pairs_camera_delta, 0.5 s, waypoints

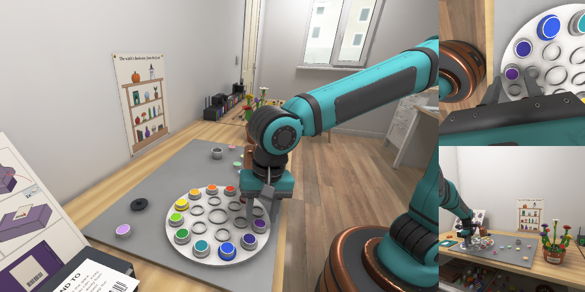R 100 171 494, -2 91 42, -100 -1 -2, 46. Camera 417, 2 -91 -42

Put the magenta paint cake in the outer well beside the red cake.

position x=+57 y=-90 z=+174 rotation rx=+0.7 ry=-16.8 rz=-7.9
